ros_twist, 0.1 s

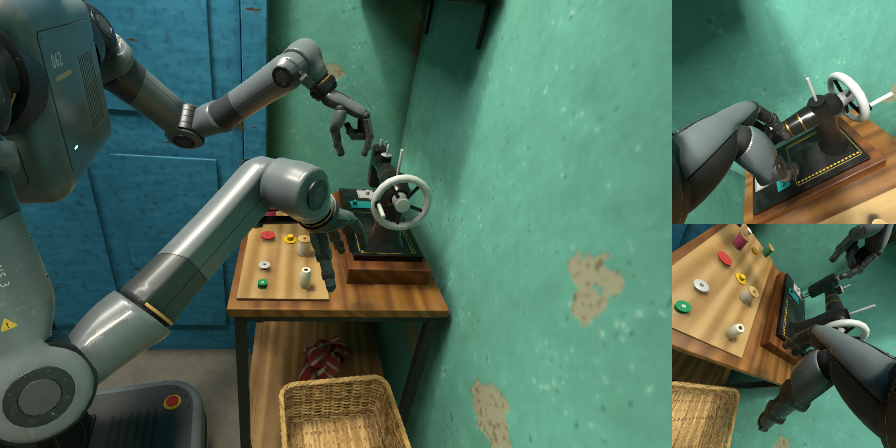R 520 -125 134, 30 -16 -94, 49 87 1, 96, tips 17 -13 122, 29 106 123, 6 107 125, -18 107 121. L 613 146 254, 8 -17 -98, -98 14 -11, 22, tips 17 -20 124, 26 -73 125, 6 -44 74, -13 -41 67. Base. Camera 332 -662 548, 26 82 -50, 96 -25 10

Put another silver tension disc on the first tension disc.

right_twist: {linear: {x: 0.000, y: 0.000, z: 0.000}, angular: {x: 0.00, y: 0.00, z: 0.00}}
right_gripper: {position: 0.096}
right_thumb: {thumb_x: 0.000, thumb_y: 0.000, thumb_z: 0.000}
right_index: {index_x: 0.000, index_y: 0.000, index_z: 0.000}
right_middle: {middle_x: 0.000, middle_y: 0.000, middle_z: 0.000}
right_ring: {ring_x: 0.000, ring_y: 0.000, ring_z: 0.000}
left_twist: {linear: {x: -0.088, y: -0.046, z: -0.078}, angular: {x: 0.12, y: -0.17, z: -0.69}}
left_gripper: {position: 0.022}
left_thumb: {thumb_x: 0.000, thumb_y: 0.000, thumb_z: 0.000}
left_index: {index_x: 0.000, index_y: 0.000, index_z: 0.000}
left_middle: {middle_x: 0.000, middle_y: 0.000, middle_z: 0.000}
left_ring: {ring_x: 0.000, ring_y: 0.000, ring_z: 0.000}
cmd_vel: {linear: {x: 0.000, y: 0.000}, angular: {z: 0.00}}
